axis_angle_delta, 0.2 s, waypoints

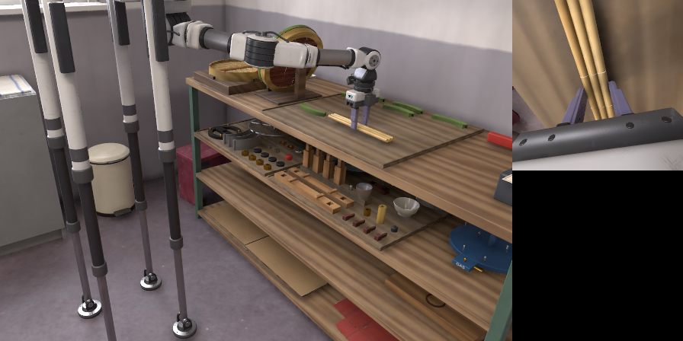R 703 -444 858, 1 0 -100, 100 -5 1, 38. Base. Camera -412 -1375 1365, 53 72 -44, 81 -58 2

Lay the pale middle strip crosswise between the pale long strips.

position: -0.2 0.3 3.6; gripper: 2.9
base: 0.0 0.0 0.0
